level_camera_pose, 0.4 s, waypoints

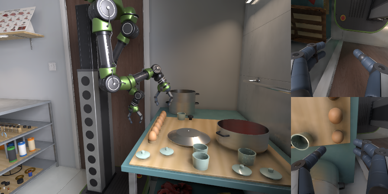R 121 248 1114, -4 100 1, -97 -4 24, 62, tips 0 -40 145, 12 39 147, -12 39 147. L -90 451 1330, 14 99 -3, -96 15 23, 64, tips 0 41 145, 12 -40 146, -12 -40 146. Base. Camera 1163, 0 18 98, 100 1 0
R530562528496600501403496524062t500500500i500500500m500500500 L478613582514599497404515523064t500500500i500500500m500500500 B500500500

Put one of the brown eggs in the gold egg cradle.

R530566528497600501403497523062 L478613583514599497404515523064
